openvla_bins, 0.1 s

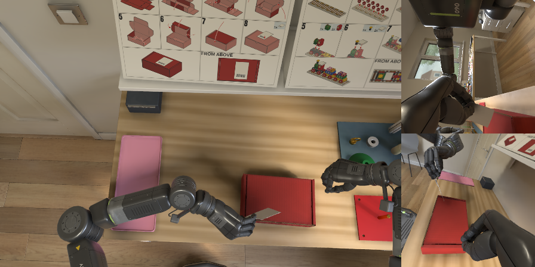R 385 165 989, -14 54 83, -88 -45 14, 0, tips 14 39 123, 21 48 125, 4 49 125, -13 51 122, -28 53 110. L 133 258 955, 74 8 67, -42 -73 54, 0, tips 15 -43 123, 22 -52 125, 4 -52 125, -12 -47 121, -28 -50 109. Base. Camera 1163, -1 -33 -94

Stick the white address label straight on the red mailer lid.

128 128 128 128 128 128 0 128 128 128 128 128 128 128 128 128 128 128 128 128 128 128 132 126 125 120 130 117 1 128 128 128 128 128 128 128 128 128 128 128 128 128 128 128 128 128 128
